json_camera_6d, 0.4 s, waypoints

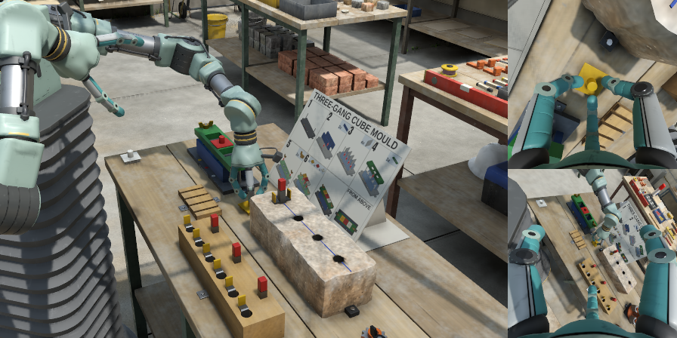R -281 -189 1086, 38 15 91, 89 21 -40, 142, tips 0 -82 147, 71 41 147, -71 41 147. L -7 70 1487, 9 94 33, 4 33 -94, 32, tips 0 24 146, 20 -12 146, -20 -12 147. Base. Camera 831, 0 -87 -49
{"right": {"position": [-0.281, -0.189, 1.086], "rotation": [0.253, -0.966, 0.058, 0.890, 0.209, -0.404], "gripper": 0.142, "thumb": [0.000, -0.082, 0.147], "index": [0.071, 0.041, 0.147], "middle": [-0.071, 0.041, 0.147]}, "left": {"position": [-0.007, 0.070, 1.487], "rotation": [0.995, -0.103, 0.011, 0.044, 0.332, -0.942], "gripper": 0.032, "thumb": [0.000, 0.024, 0.146], "index": [0.020, -0.012, 0.146], "middle": [-0.020, -0.012, 0.147]}, "base": [0.000, 0.000, 0.000]}

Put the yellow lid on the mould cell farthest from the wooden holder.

{"right": {"position": [-0.281, -0.189, 1.086], "rotation": [0.253, -0.966, 0.058, 0.890, 0.209, -0.404], "gripper": 0.142, "thumb": [0.000, -0.082, 0.147], "index": [0.071, 0.041, 0.147], "middle": [-0.071, 0.041, 0.147]}, "left": {"position": [-0.007, 0.080, 1.493], "rotation": [0.994, -0.104, 0.010, 0.045, 0.332, -0.942], "gripper": 0.032, "thumb": [0.000, 0.024, 0.146], "index": [0.021, -0.013, 0.146], "middle": [-0.021, -0.012, 0.146]}, "base": [0.000, 0.000, 0.000]}
